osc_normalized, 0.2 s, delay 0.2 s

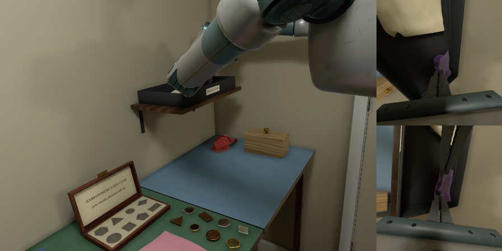R 892 -151 424, 50 32 -81, 73 34 59, 4. L 853 -62 425, 67 -19 -72, 73 35 59, 4. Base. Camera -258 605 589, 85 -44 -30, -48 -87 -8

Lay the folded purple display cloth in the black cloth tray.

[-0.075, -0.040, -0.088, -0.041, 0.087, -0.001, 1.00, -0.071, -0.031, -0.080, -0.034, 0.074, 0.004, 0.90, 0.000, 0.000, 0.000]
